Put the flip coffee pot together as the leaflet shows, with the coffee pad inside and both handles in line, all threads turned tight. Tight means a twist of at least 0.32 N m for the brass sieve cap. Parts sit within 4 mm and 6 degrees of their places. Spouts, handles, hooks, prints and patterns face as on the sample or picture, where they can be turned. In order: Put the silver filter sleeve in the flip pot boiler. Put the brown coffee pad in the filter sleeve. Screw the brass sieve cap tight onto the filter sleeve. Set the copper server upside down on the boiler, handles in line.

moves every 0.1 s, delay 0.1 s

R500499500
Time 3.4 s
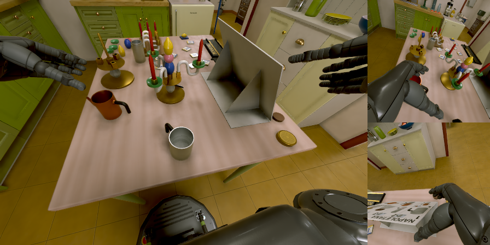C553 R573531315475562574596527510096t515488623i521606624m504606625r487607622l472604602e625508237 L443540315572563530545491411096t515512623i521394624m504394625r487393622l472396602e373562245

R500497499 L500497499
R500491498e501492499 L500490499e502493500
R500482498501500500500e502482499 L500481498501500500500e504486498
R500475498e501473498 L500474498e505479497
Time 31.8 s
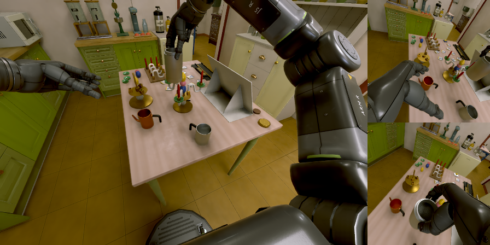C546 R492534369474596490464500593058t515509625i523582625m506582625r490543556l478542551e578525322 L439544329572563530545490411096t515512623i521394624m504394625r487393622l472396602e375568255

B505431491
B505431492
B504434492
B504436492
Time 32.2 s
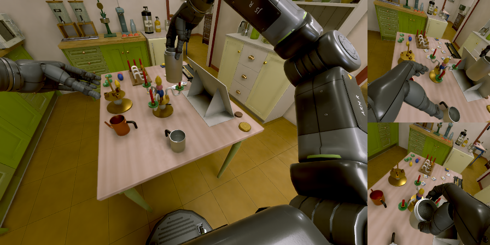C546 R492534369473596490464500593058t515509625i523582625m506582625r490543556l478542551e577525322 L438544329572563530545490411096t515512623i521394624m504394625r487393622l472396602e374568255

B504438492
B504441493
B504444494
B504448494
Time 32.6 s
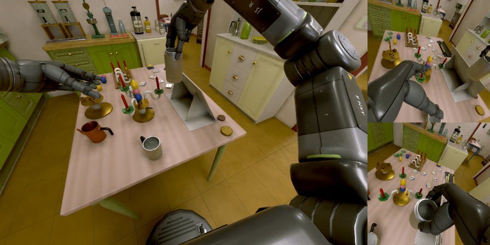C546 R492534369473596490464500593058t515509625i523582625m506582625r490543556l478542551e577525322 L439544329572563530545490411096t515512623i521394624m504394625r487393622l472396602e374568255

B503452494
B503457494
B503462495
B502468496
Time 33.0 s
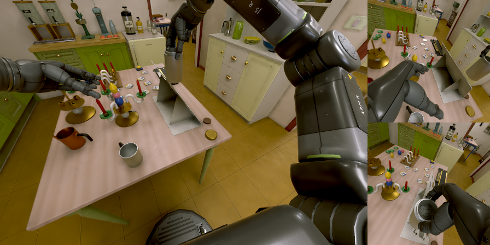C546 R492534369473596490464500593058t515509625i523582625m506582625r490543556l478542551e577525322 L438544329572563530546490411096t515512623i521394624m504394625r487393622l472396602e374568255

B502474497
B502479498
B501485498
B500491499
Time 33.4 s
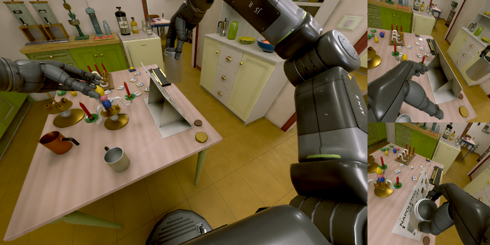C546 R492534369473596490464500593058t515509625i523582625m506582625r490543556l478542551e577525322 L438544329572563530546491411096t515512623i521394624m504394625r487393622l472396602e374568255

hold
hold
hold
hold
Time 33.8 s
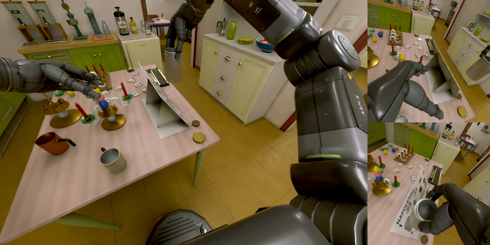C546 R492534369473596490464500593058t515509625i523582625m506582625r490543556l478542551e577525322 L438544329572563530545490411096t515512623i521394624m504394625r487393622l472396602e374568255

hold
hold
hold
hold
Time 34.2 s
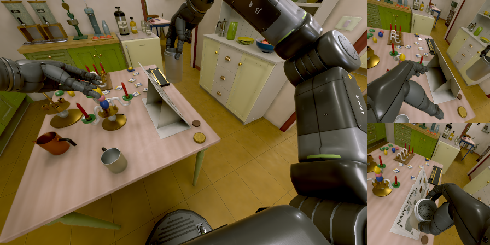C546 R492534369473596490464500593058t515509625i523582625m506582625r490543556l478542551e577525322 L439544329572563530545490411096t515512623i521394624m504394625r487393622l472396602e374568255

hold
R494498492501499502500 L493499497
R486497484503497504500 L484499494
R476497473504495506500 L473499491
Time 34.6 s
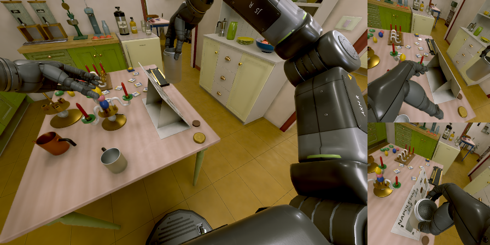C546 R490534368472595490463499593058t515509625i523582625m506582625r490543556l478542551e577525322 L437544329572563530545490411096t515512623i521394624m504394625r487393622l472396602e374568254

R470498466505494507500 L467499488
R465503461505494507500t503534494 L464499487
R464508460505494507500 L465499488
R464514460505495506500 L473499491
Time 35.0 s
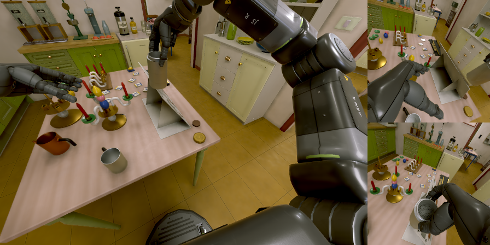C546 R478534355464593494456489589058t515509625i523582625m506582625r490543556l478542551e577527323 L424544325572563530546491411096t515512623i521394624m504394625r487393622l472396602e370569245

R465518461504496505500 L482499494
R467523463503497504500 L492499497
R469527465503498503500
R469530466504498502500
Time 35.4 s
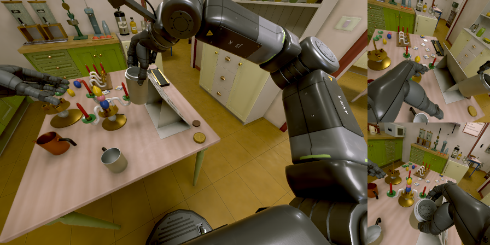C546 R463542341459591498453481586058t515509625i523582625m506582625r490543556l478542551e572528325 L417544323572563530545490411096t515512623i521394624m504394625r487393622l472396602e368569238

R470532466504498501500
R471535467503499501500
R473536469504499500500
R474537470504499499500
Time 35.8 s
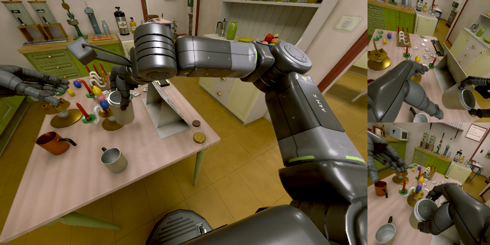C546 R451556328457590501452476584058t515509625i523582625m506582625r490543556l478542551e561531328 L417544323572563530545490411096t515512623i521394624m504394625r487393622l472396602e368569238

R474537470505499498500
R476536471505500498500
R479532473505499498500
R484525479504499498500
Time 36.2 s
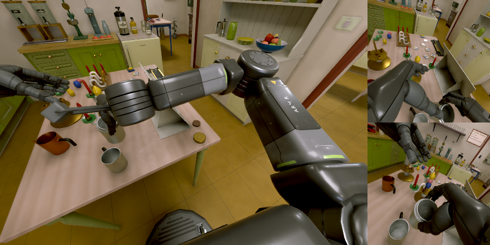C546 R440571316460591507450471582058t515509625i523582625m506582625r490543556l478542551e545535329 L417544323572563530545490411096t515512623i521394624m504394625r487393622l472396602e368569238

R490517486503500498500
R496508493502500499500
hold
hold
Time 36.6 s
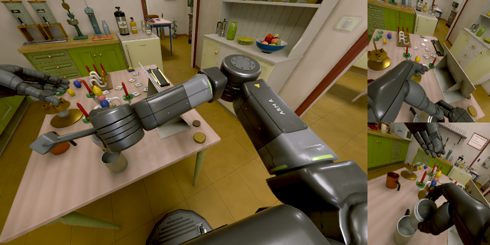C546 R436577312462592510449470580058t515509625i523582625m506582625r490543556l478542551e536538328 L417544323572563530545490411096t515512623i521394624m504394625r487393622l472396602e369569238

hold
R501499499
hold
L501498499
L502497498
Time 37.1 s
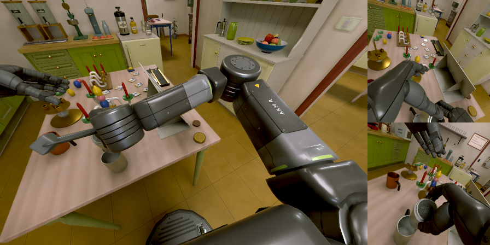C546 R436577312462592510449470580058t515509625i523582625m506582625r490543556l478542551e536538328 L417544323572563530545490411096t515512623i521394624m504394625r487393622l472396602e368569238

hold
hold
hold
R498505491
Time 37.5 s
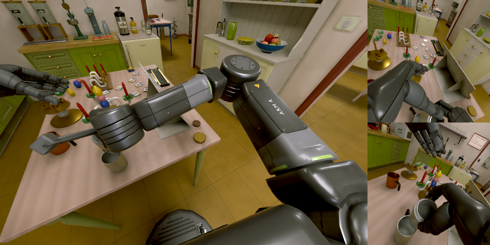C546 R436577312462592510449470580058t515509625i523582625m506582625r490543556l478542551e536538328 L417544323572563530545490411096t515512623i521394624m504394625r487393622l472396602e368569238

R494511484
R493515482
R494514487
R496510494499501500500
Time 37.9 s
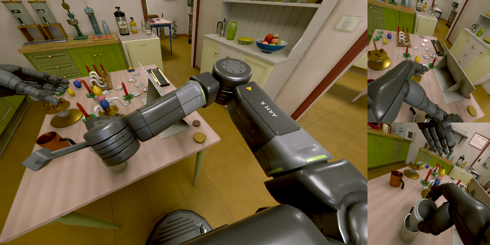C546 R434582307462592510449470580058t515509625i523582625m506582625r490543556l478542551e531540327 L417544323572563530545490411096t515512623i521394624m504394625r487393622l472396602e368569238

R498506500496501498500
R499502504495500497500
R499501505494500496500
R498501505493500496500
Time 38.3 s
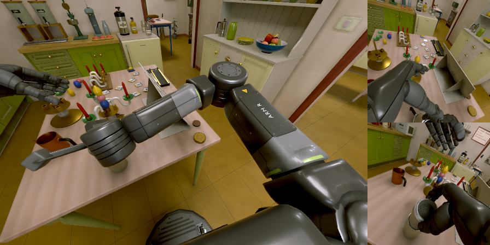C546 R432585307464593506448475582058t515509625i523582625m506582625r490543556l478542551e529541327 L417544323572563530545490411096t515512623i521394624m504394625r487393622l472396602e368569239

R497500506493500496500
R497499506493500496500
R497500506493500495500
R497500506493500495500
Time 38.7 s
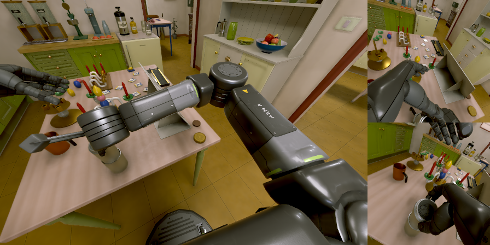C546 R431586309470595496447487584058t515509625i523582625m506582625r490543556l478542551e529542327 L417544323572563530545490411096t515512623i521394624m504394625r487393622l472396602e369569238

R497500506494500496500
R498502505495500497500
R499505504496500498500t501534494m501483496
R499511503497500498500
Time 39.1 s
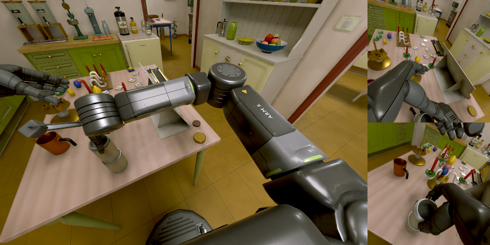C546 R429587311476596488447497585058t515509625i523582625m506582625r490543556l478542551e529542326 L417544323572563530545490411096t515512623i521394624m504394625r487393622l472396602e369569238

R500516501498500499500
R500522500499500499500
R501525500
R501527500
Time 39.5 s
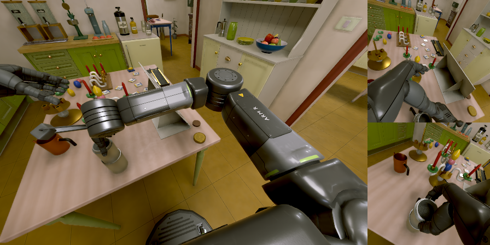C546 R429593312477596486447500585058t515509625i524582625m507582625r490543556l478542551e528545327 L417544323572563530545490411096t515512623i521394624m504394625r487393622l472396602e368569239

R501527499
R501526499
R501523499
R501518499t503534494
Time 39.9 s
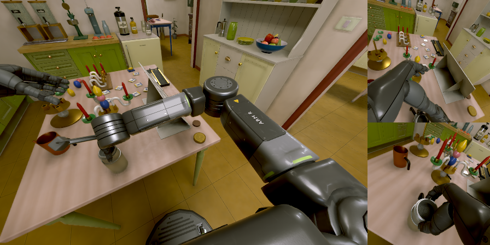C546 R429604312477596486447500585058t514509625i524582625m507582625r490543556l478542551e527551327 L417544323572563530545490411096t515512623i521394624m504394625r487393622l472396602e368569238

R502512499
R502506499
hold
hold
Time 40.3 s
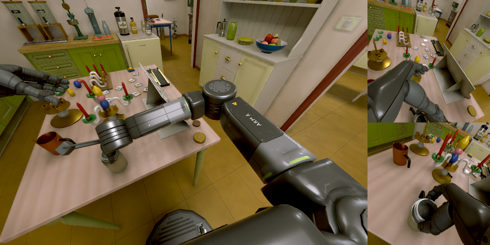C546 R429607312477596486447499585058t515509625i524582625m507582625r490543556l478542551e527554327 L417544323572563530545490411096t515512623i521394624m504394625r487393622l472396602e368569239

hold
R501502499t501517498i499492499m499491498
R501501499t499500500i500500501m500500501
R501500499t500499500i500501500m500501500
R502498499t500499500i500501500m501502500
R502496499t500499500i500502500m500502500
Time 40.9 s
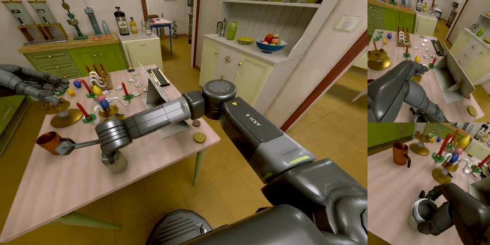C546 R429607312477596486447500585062t516506624i524583626m507584625r490543556l478542551e527554327 L417544323572563530545490411096t515512623i521394624m504394625r487393622l472396602e368569238

R502493500t500498500i500503500m500503500
R503486500t500493500i500508500m500508500r500498503l501498502
R507478501t500492500i500509500m500509500r500497504l501497503
R520472503t500495500m499506500r500498506l500498505
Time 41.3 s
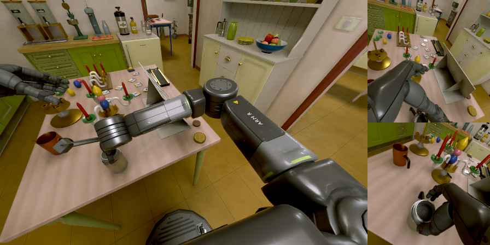C546 R429604312477596486447500585073t516502625i524590626m507590625r490541558l478540552e528552327 L417544323572563530545490411096t515512623i521394624m504394625r487393622l472396602e369569238

R535471506
R547473507l500500503
R553476508r500500502
R554477507t499501500r500500502l501500502
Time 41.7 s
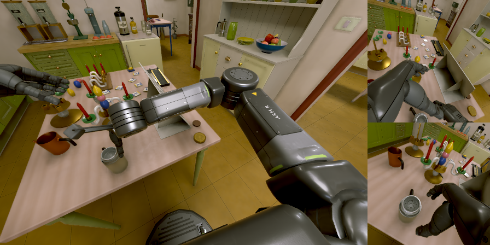C546 R443594314477596486447499585080t516499624i524594626m506594625r490540563l478539557e540546330 L418544323572563530545490411096t515512623i521394624m504394625r487393622l472396602e369569238

R554477507r500500502
R553478507r500500502l501500502
R554478507
R554477507r500500501l500500501
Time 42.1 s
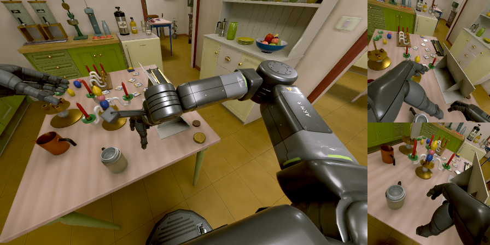C546 R464585317477596486447499585079t515499624i524594626m506594625r490540565l479539559e561542330 L417544323572563530545490411096t515512623i521394624m504394625r487393622l472396602e368569238

R554477507
R554477508e560493478
R554478508e559494473
R554477508
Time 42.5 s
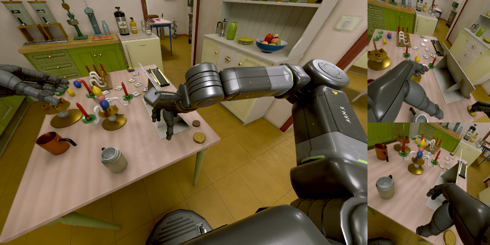C546 R485576321477596486447499585079t515499624i524594626m506594625r490540566l478539560e585539323 L417544323572563530545490411096t515512623i521394624m504394625r487393622l472396602e368569238

R553478507
R550479506
R546481506
R536485505
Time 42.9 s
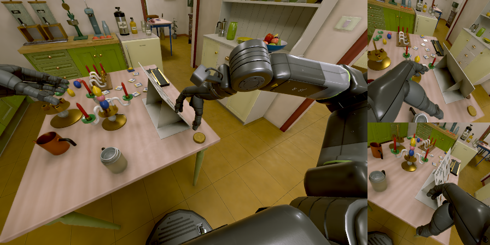C546 R506568323477596486447499585079t515499624i524594626m506594625r490540566l478539560e606539310 L417544323572563530545490411096t515512623i521394624m504394625r487393622l472396602e368569238

R525489504
R512494502
R504497501
hold
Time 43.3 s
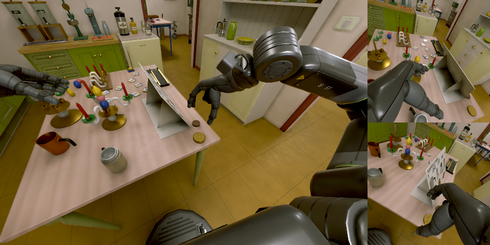C546 R514564325477596486447500585079t515499624i524594626m506594625r490540566l478539560e614541302 L417544323572563530545491411096t515512623i521394624m504394625r487393622l472396602e368569238

hold
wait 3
R499500501
hold
hold
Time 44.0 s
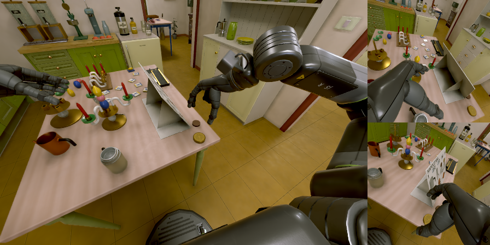C546 R514564325477596486447500585079t515499624i524594626m506594625r490540566l478539560e614541302 L417544323572563530545491411096t515512623i521394624m504394625r487393622l472396602e368569238

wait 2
Ri499501500
Rt500497500i497504500m499487497
Rt500493500i494508499m498464483
Rt500490499i493509498m500454460
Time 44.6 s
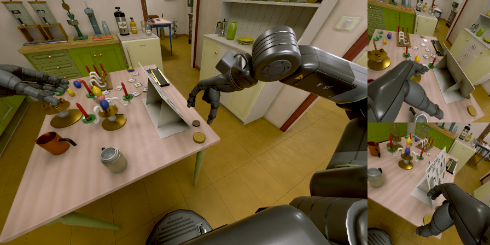C546 R514564325477596486447500585079t515499624i523596626m506590625r490540566l478539560e614541302 L417544323572563530545491411096t515512623i521394624m504394625r487393622l472396602e368569238

Rt501492498i495507498m501468456
Rm502487473
Ri499501500
Rt500499500m500499495
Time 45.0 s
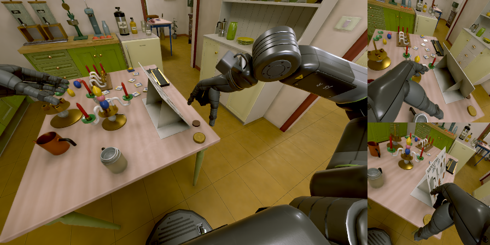C546 R514564325477596486447500585071t515489623i516606624m506544579r490540566l478539560e614541302 L417544323572563530545490411096t515512623i521394624m504394625r487393622l472396602e368569238

hold
hold
hold
R502507506500502501500t500502501i500498501
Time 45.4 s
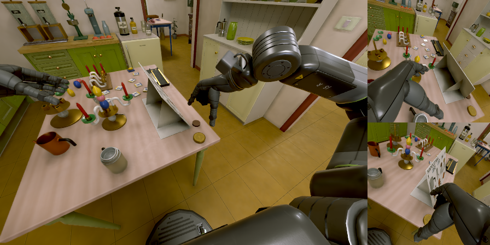C546 R514564325477596486447500585071t515487623i516604624m506543575r490540566l478539560e614541302 L417544323572563530545490411096t515512623i521394624m504394625r487393622l472396602e368569238

R504517515499504501500t500508501i500492501
R507529525499507501500t500511501i500488501
R509536532500509501500t500512501i500487497
R510542536500511501500t500511497i500489491
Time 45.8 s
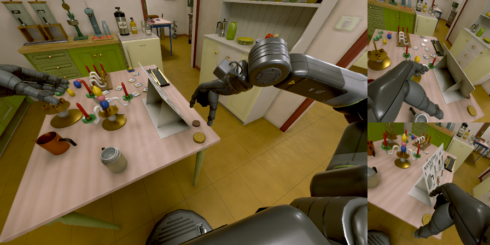C546 R515570330476596486451500587059t515495624i516596626m506543575r490540566l478539560e615544301 L417544323572563530545491411096t515512623i521394624m504394625r487393622l472396602e368569238

R510544538500511502500t500511490i500488483e502512498
R509545538500512502500t500513483i500493488
R510544538500512502500t500509486i500497493
R510544538500512502500t500504492i500499497
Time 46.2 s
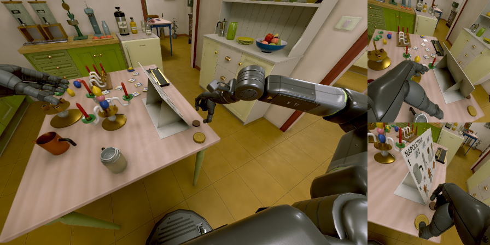C546 R519588345472595490465500594035t516511615i516579610m506543575r490540566l478539560e616549300 L417544323572563530546491411096t515512623i521394624m504394625r487393622l472396602e368569238

R510544539500511502500t499501500i500498499
R509544539500511501500t500505500i501494497m500500497r500500498l501501498
R509544538500511501500t500500499i500500499m500501500r500500501l501500500
R508542536500511502500i500502500m500500501r500500501
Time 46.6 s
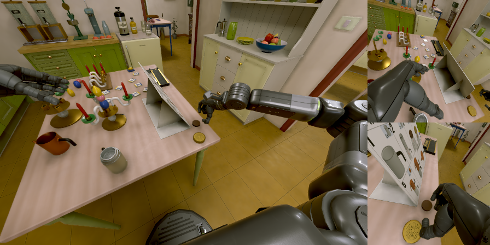C546 R523606361468595493479500598028t515517609i516576608m506543574r490540565l479539559e614555303 L417544323572563530546491411096t515512623i521394624m504394625r487393622l472396602e368569238

R508539534500511502500r500500501l500500501
R507530527501509501500t500499500
R504520519501506500500e491505508
R502509509
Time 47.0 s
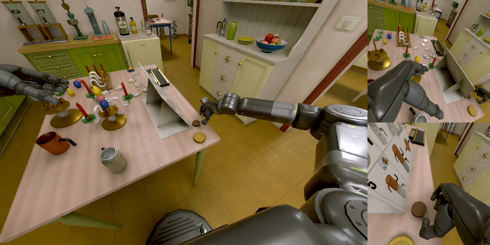C546 R526622374466594497493501600030t516516607i516578607m506543575r490540566l479539560e609561307 L417544323572563530546490411096t515512623i521394624m504394625r487393622l472396602e368569238

R501502503
hold
hold
hold
hold
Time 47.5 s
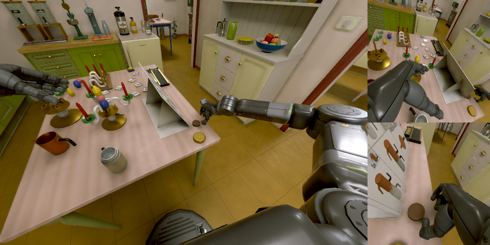C546 R527624377466594499496500600030t516516607i516578607m506543575r490540566l479539560e608561308 L417544323572563530545490411096t515512623i521394624m504394625r487393622l472396602e368569238

R500498499
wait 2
R494505498
R487512496
R482519495
R483521496
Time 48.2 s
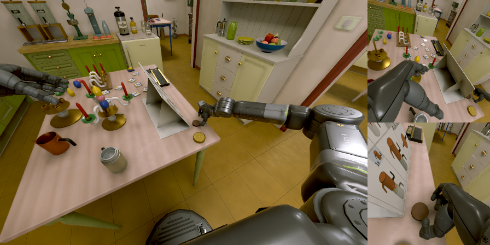C546 R523627376466594499495500600030t516516607i516578607m506543575r490540566l479539560e606563310 L417544323572563530545490411096t515512623i521394624m504394625r487393622l472396602e368569238

R489518497
R495514498
R499507499
hold
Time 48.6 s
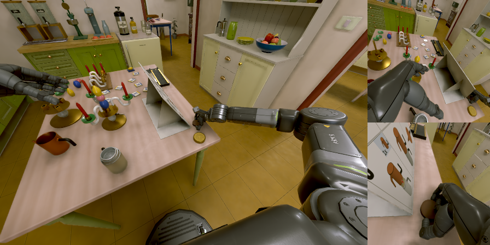C546 R519634376466594499496500600030t516516607i516578607m506543574r490540566l479539560e603567312 L417544323572563530545490411096t515512623i521394624m504394625r487393622l472396602e368569238

hold
hold
R501500499
R501499499
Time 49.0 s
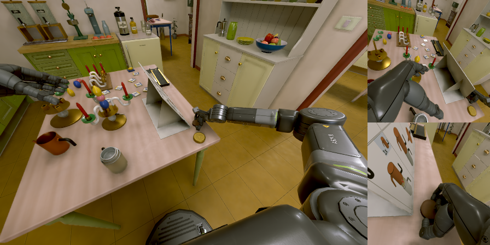C546 R519634376466594499496499600030t516516607i516578607m506543574r490540566l479539560e602567312 L417544323572563530545491411096t515512623i521394624m504394625r487393622l472396602e368569238

hold
hold
Rt500503499i500496500
Rt500502500i500497500m500500499r500500499l500500499
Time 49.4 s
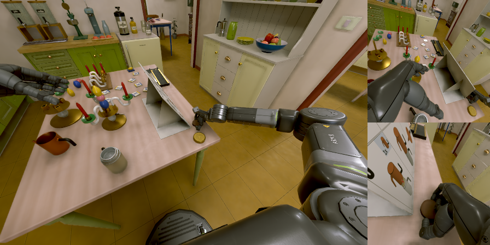C546 R519634376466594499496500600030t516516607i516578607m506543574r490540566l479539560e602567312 L417544323572563530545490411096t515512623i521394624m504394625r487393622l472396602e368569238

Rt500503499i500497499m500500497r500500497l500500497
Rt500504499i500496499
R501494499m500500497r500500497l501500497
R501486499m500500497r500500497
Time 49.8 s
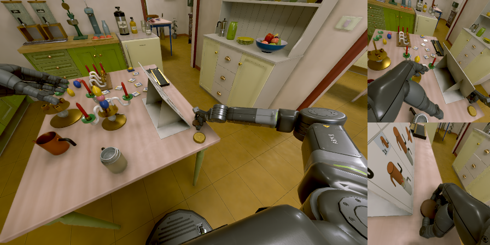C546 R520634376466594499496500600027t516518606i516576607m506543571r490540563l478539557e602567312 L417544323572563530545490411096t515512623i521394624m504394625r487393622l472396602e368569238

R500475496500500501500m500500497l501501498
R500466490499499502500m500500497r500501498l500501498
R500462478499497503500
R500464464498494504500
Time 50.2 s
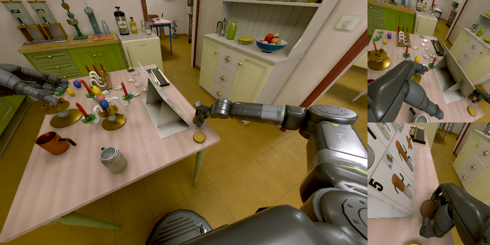C546 R520624373464593498495501600026t516519606i516576607m506543568r490541560l479540554e605564311 L417544323572563530545490411096t515512623i521394624m504394625r487393622l472396602e368569238

R497468454497493505500m500501499r500501499
R491468451497492505500
R484469452497493504500
R476470455498493503500e501490500
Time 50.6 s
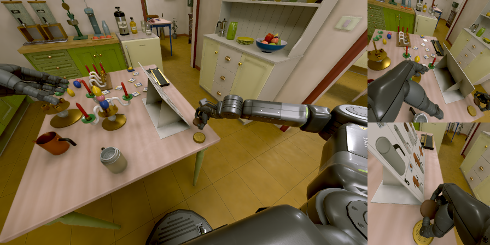C546 R517611356459591491486503599026t516519607i516576607m506544566r490542560l479540554e612559304 L417544323572563530545491411096t515512623i521394624m504394625r487393622l472396602e368569238

R468473459499493502500
R462476462499494501500
R457479465499495500500
R453483468500495499500
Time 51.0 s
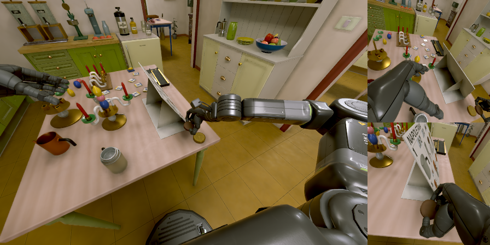C546 R504601339458590487477504597026t516519607i516576607m506544566r490542559l479540554e610556307 L417544323572563530545490411096t515512623i521394624m504394625r487393622l472396602e368569238

R449487470501495499500e451497535
R447491473502496498500e443495535
R446494475502497498500e437496532
R445498478502497498500e434498527
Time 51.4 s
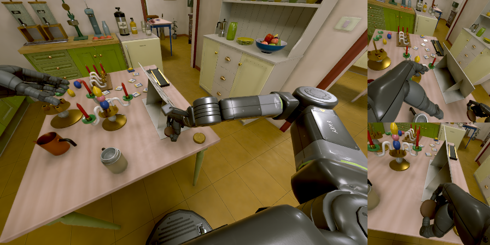C546 R484597328461591486472503596026t516519607i516576607m506544566r490542559l479540554e592556321 L417544323572563530545490411096t515512623i521394624m504394625r487393622l472396602e368569238

R444500481502497498500
R444501483502497498500
R444503485502497498500
R443504488502496499500
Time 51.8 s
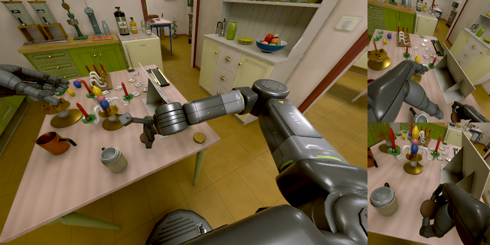C546 R461597321465593487468501595026t516519607i516576607m506544566r490542559l479540554e565555330 L417544323572563530545490411096t515512623i521394624m504394625r487393622l472396602e368569238

R445505491502497499500
R448505493501497499500
R456505495501497499500
R467503497
